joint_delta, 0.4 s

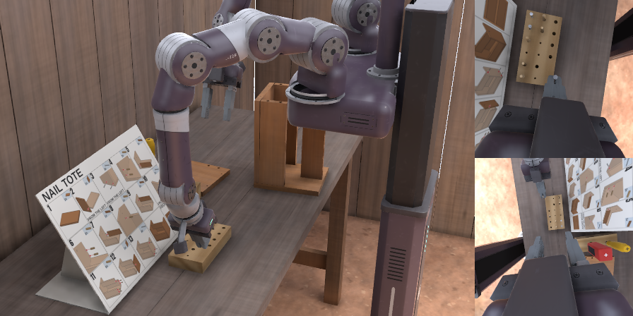R joints -43 35 6 117 -107 -20 59, 318 149 1085, -3 43 -90, 100 6 0, 46. L joints 52 75 12 95 -140 -29 -3, 271 342 847, 0 -51 -86, -100 1 0, 3. Torso joints 872. Base. Camera -287 1518 1663, 34 -84 -42, -93 -37 0

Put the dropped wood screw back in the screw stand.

R499499501501501500499500 L468566459405480444569498 B500500500
